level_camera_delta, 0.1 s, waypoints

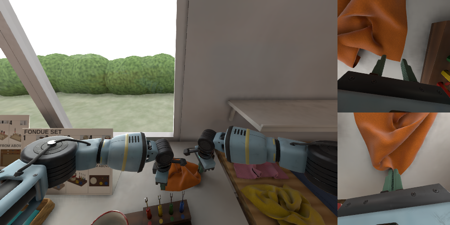R 166 535 369, 1 100 5, -22 -5 97, 2. L -23 545 312, 0 100 2, -13 2 -99, 42. Base. Head 0 29. Camera 577, 0 48 88, 100 0 0

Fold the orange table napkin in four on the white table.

R500500500500499500498 L499499495500499500500 B500500500 E501500
